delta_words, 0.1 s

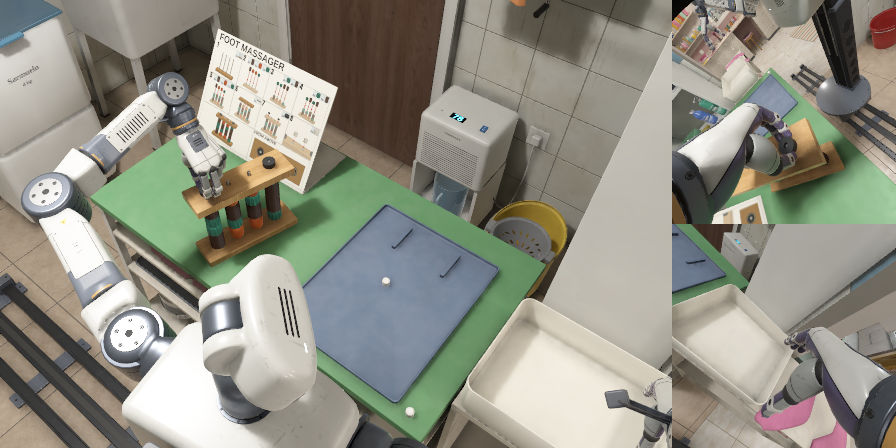R 484 914 372, 0 100 0, 48 0 88, 96, tips 15 -12 123, 21 106 124, 4 106 125, -13 107 122, -28 104 102. L -286 968 927, 0 100 0, -66 1 75, 22, tips 17 -28 124, 24 -64 125, 6 -65 125, -10 -43 56, -22 -42 51. Base. Camera 1186, 0 76 65, 100 0 0

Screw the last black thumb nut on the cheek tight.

R right 1 down 1 L right 1 near 1 tipaway 0 close 15t498494499i500502500m500502500r500501500l501501501 B500500500
